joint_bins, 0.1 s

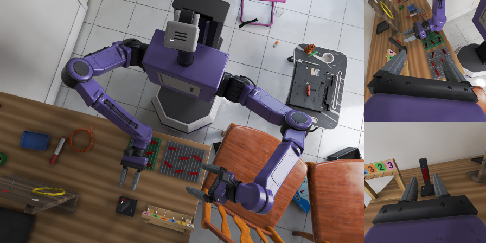R joints 133 22 53 116 -3 81 98, 610 -38 916, 100 10 0, 10 -100 0, 40. L joints 146 58 61 85 132 98 -117, 478 204 1043, 6 -81 -59, -86 25 -44, 94. Torso joints 472. Base. Camera 434 132 1866, -15 -6 -99, -35 94 0

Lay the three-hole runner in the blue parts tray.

124 126 129 119 129 123 128 93 128 128 128 128 128 128 128 255 128 128 128 128
